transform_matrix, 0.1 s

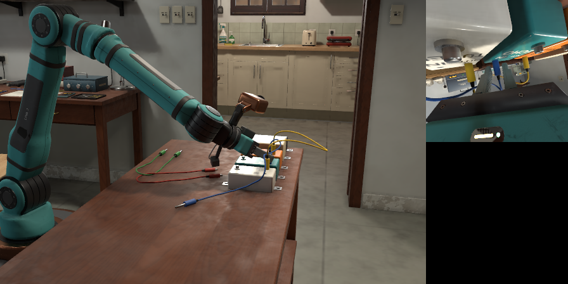R 844 307 72, 47 73 -50, -84 55 0, 23. Camera 1442 -791 452, -56 78 -26, 81 58 0
matrix: -0.275 -0.838 0.471 0.844 -0.418 0.545 0.727 0.307 -0.866 0.003 -0.500 0.072; gripper: 0.023

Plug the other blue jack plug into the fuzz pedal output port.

matrix: -0.275 -0.838 0.471 0.844 -0.415 0.545 0.728 0.305 -0.867 0.005 -0.498 0.072
